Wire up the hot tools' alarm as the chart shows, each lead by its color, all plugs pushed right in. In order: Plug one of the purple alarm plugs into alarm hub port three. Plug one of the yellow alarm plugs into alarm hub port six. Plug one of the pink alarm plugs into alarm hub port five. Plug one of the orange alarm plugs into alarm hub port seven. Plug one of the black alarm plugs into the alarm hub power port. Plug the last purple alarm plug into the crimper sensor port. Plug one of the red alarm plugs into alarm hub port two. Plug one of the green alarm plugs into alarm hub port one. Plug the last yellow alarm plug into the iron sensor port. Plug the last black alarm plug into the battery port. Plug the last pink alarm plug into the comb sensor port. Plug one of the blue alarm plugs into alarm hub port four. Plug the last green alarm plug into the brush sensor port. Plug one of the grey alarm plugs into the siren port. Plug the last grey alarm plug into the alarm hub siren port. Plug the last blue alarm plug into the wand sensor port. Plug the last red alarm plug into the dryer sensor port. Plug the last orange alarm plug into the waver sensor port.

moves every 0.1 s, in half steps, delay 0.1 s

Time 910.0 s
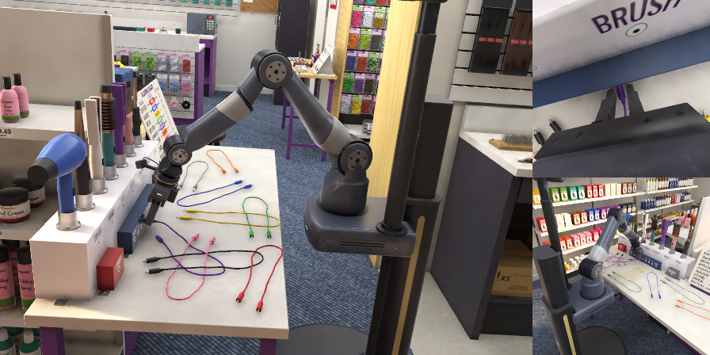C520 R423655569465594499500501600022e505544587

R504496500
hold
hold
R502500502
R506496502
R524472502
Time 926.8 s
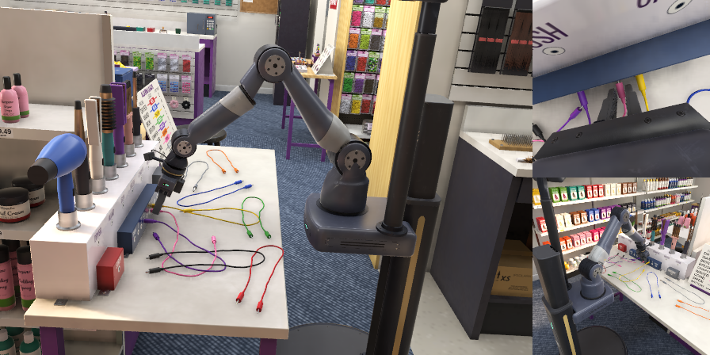C520 R425655587465594499500501600012e506541597

hold
hold
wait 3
R490498502500500502500
R482498500500500506500
R480498500
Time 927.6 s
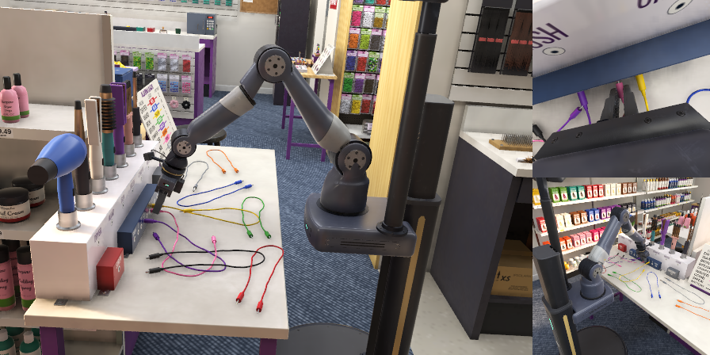C520 R424655587465593499500501600011e505542596

R482498500
hold
hold
R494498502
R498498502500500504511
R500498502500500504500
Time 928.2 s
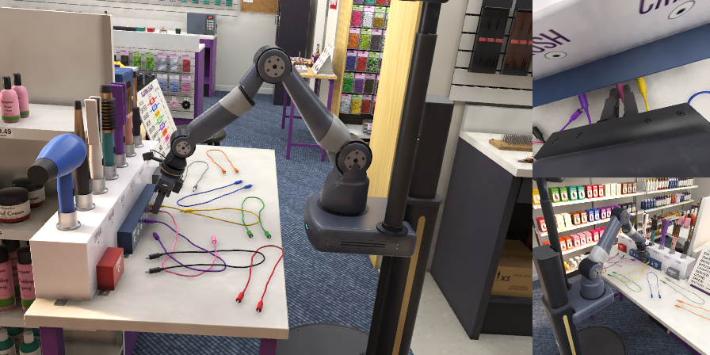C520 R424655587464593499500501600011e505542596

hold
hold
hold
hold
R528468501
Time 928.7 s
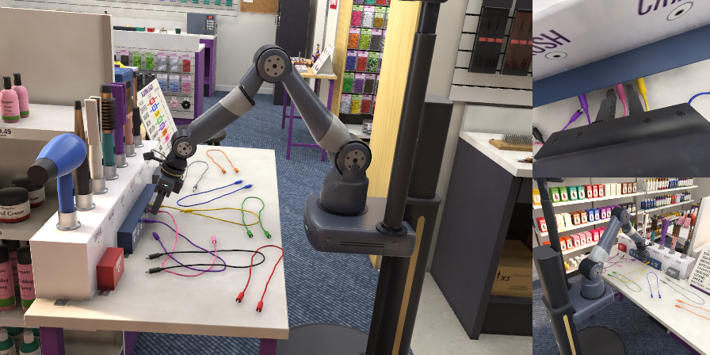C520 R423655587462593499500501600022e505542597

R556442507500498500500
R573438535500484500500
R569458567500470498500
R552480591500460498500
R534496599500456498500
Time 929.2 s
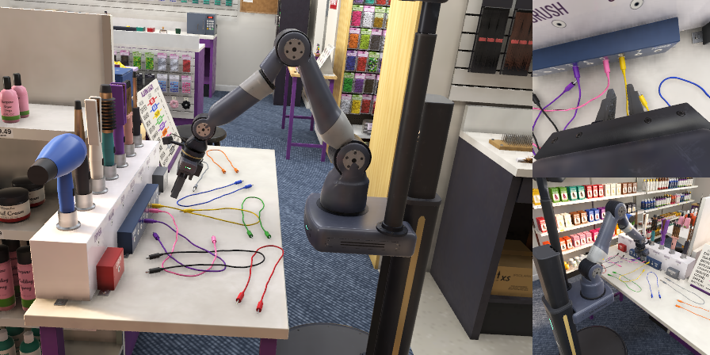C520 R439643599463593493481500598022e520529605

R528504607500452498500
R528506615500446498500
R530508619500444498500
R530506619502444500500
R530506617502444500500
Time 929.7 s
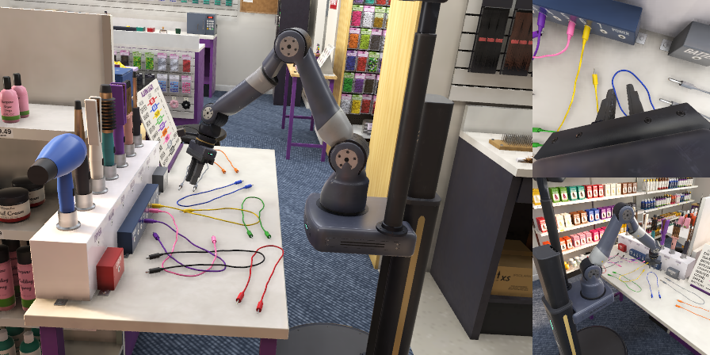C520 R446645631472593477437500578022e520532624

R530506619502444500500
R530506619502446500500
R532506621502446500500
R532508619502446500500
R532508619502446500500
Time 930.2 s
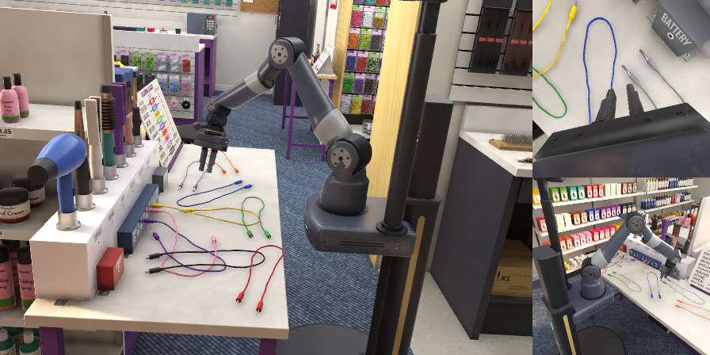C520 R455647664487594467407499536022e517541644

R530506617502448500500
R528506609502452500500
R526506604502454500500
R524504598500456500500
R524504592500458500500
